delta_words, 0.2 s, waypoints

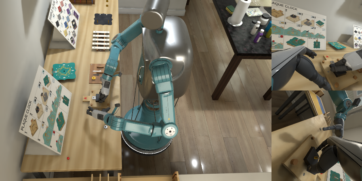R -117 1306 933, -41 91 -1, 5 1 -100, 38, tips 15 9 124, 15 79 125, 6 45 63. L -115 1271 825, -5 62 79, 100 0 6, 96, tips 15 12 123, 21 -106 124, 4 -106 125. Base. Camera 1333, 7 79 61, 100 -8 0

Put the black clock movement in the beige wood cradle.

R right 0 tipaway 0 open 6t500496500i500508500m500499505 L right 0t500500500i500500500m500500500
